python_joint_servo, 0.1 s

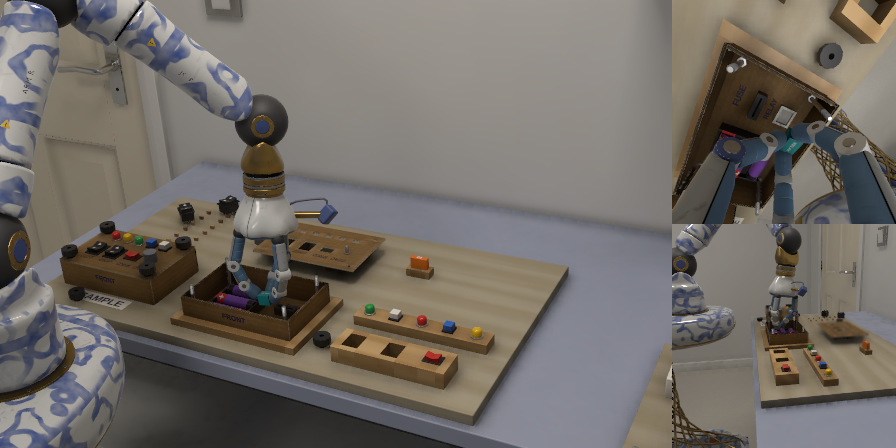R joints -16 36 -53 118 31 50 127, 382 -185 82, -14 -2 -99, -99 3 14, 12, tips 0 -6 145, 16 8 146, -16 8 146. Torso joints 534. Base. Camera -603 -881 766, 78 45 -44, 47 -88 -7
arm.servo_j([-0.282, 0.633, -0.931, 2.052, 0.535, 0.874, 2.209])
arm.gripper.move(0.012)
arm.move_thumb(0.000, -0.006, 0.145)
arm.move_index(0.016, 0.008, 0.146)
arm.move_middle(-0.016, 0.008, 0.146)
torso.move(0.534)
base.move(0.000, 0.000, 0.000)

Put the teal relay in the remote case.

arm.servo_j([-0.277, 0.643, -0.920, 2.062, 0.547, 0.850, 2.201])
arm.gripper.move(0.000)
arm.move_thumb(0.000, 0.000, 0.142)
arm.move_index(0.005, 0.003, 0.141)
arm.move_middle(-0.005, 0.003, 0.141)
